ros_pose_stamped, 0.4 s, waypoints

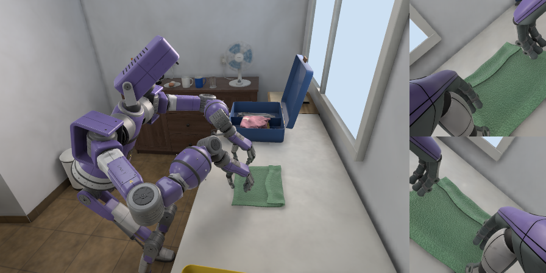R 553 -86 57, 0 0 -100, 98 18 0, 32, tips 15 23 124, 21 70 125, 4 70 125, -12 70 121. L 550 77 56, 1 -1 -100, -99 15 -1, 32, tips 15 -23 124, 21 -70 125, 4 -70 125, -12 -70 122. Base. Camera 631 -801 690, -24 84 -49, 97 23 -7
right_pose: {position: {x: 0.5532, y: -0.0862, z: 0.0568}, orientation: {x: 0.642, y: 0.767, z: 0.002, w: 0.001}}
right_gripper: {position: 0.0318}
right_thumb: {thumb_x: 0.0153, thumb_y: 0.0233, thumb_z: 0.1243}
right_index: {index_x: 0.0208, index_y: 0.0702, index_z: 0.1249}
right_middle: {middle_x: 0.0042, middle_y: 0.0700, middle_z: 0.1253}
right_ring: {ring_x: -0.0121, ring_y: 0.0701, ring_z: 0.1212}
left_pose: {position: {x: 0.5504, y: 0.0766, z: 0.0560}, orientation: {x: -0.652, y: 0.758, z: -0.004, w: 0.001}}
left_gripper: {position: 0.0318}
left_thumb: {thumb_x: 0.0151, thumb_y: -0.0233, thumb_z: 0.1242}
left_index: {index_x: 0.0208, index_y: -0.0702, index_z: 0.1251}
left_middle: {middle_x: 0.0041, middle_y: -0.0701, middle_z: 0.1254}
left_ring: {ring_x: -0.0123, ring_y: -0.0699, ring_z: 0.1215}
base: {forward: 0.0000, left: 0.0000, turn_left: 0.000}

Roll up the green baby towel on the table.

right_pose: {position: {x: 0.5386, y: -0.0855, z: 0.0508}, orientation: {x: 0.642, y: 0.767, z: 0.000, w: -0.001}}
right_gripper: {position: 0.0327}
right_thumb: {thumb_x: 0.0153, thumb_y: 0.0232, thumb_z: 0.1242}
right_index: {index_x: 0.0210, index_y: 0.0706, index_z: 0.1250}
right_middle: {middle_x: 0.0044, middle_y: 0.0704, middle_z: 0.1254}
right_ring: {ring_x: -0.0126, ring_y: 0.0706, ring_z: 0.1217}
left_pose: {position: {x: 0.5359, y: 0.0773, z: 0.0500}, orientation: {x: -0.652, y: 0.758, z: -0.002, w: -0.001}}
left_gripper: {position: 0.0324}
left_index: {index_x: 0.0211, index_y: -0.0706, index_z: 0.1249}
left_middle: {middle_x: 0.0041, middle_y: -0.0700, middle_z: 0.1254}
base: {forward: 0.0005, left: 0.0004, turn_left: 0.000}
